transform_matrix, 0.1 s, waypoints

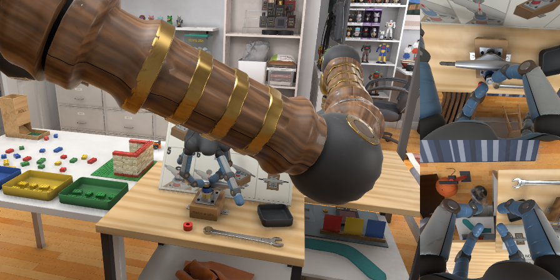R 656 -598 162, 0 0 -100, 69 72 0, 50, tips 0 -35 179, 35 0 178, 0 35 178, -35 0 178. L 687 -292 93, 0 0 -100, 76 -65 0, 18, tips 0 19 163, 146 0 158, 0 -19 163, -146 0 157. Base. Camera -174 -537 543, 91 25 -34, 27 -96 2
right matrix: -0.722 0.692 0.003 0.656 0.692 0.722 0.000 -0.598 -0.002 0.002 -1.000 0.162; gripper: 0.050; thumb: 0.000 -0.035 0.179; index: 0.035 0.000 0.178; middle: 0.000 0.035 0.178; ring: -0.035 0.000 0.178
left matrix: 0.646 0.764 0.005 0.687 0.764 -0.646 0.003 -0.292 0.005 0.002 -1.000 0.093; gripper: 0.018; thumb: 0.000 0.019 0.163; index: 0.146 0.000 0.158; middle: 0.000 -0.019 0.163; ring: -0.146 0.000 0.157
base: 0.000 0.000 0.000

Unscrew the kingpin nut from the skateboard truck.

right matrix: -0.726 0.688 0.004 0.657 0.688 0.726 0.000 -0.599 -0.003 0.003 -1.000 0.162; index: 0.035 0.000 0.179; middle: 0.000 0.035 0.179; ring: -0.035 0.000 0.179
left matrix: 0.644 0.765 0.005 0.687 0.765 -0.644 0.003 -0.292 0.006 0.002 -1.000 0.094; gripper: 0.011; thumb: 0.000 0.015 0.163; middle: 0.000 -0.016 0.163; ring: -0.146 0.000 0.158
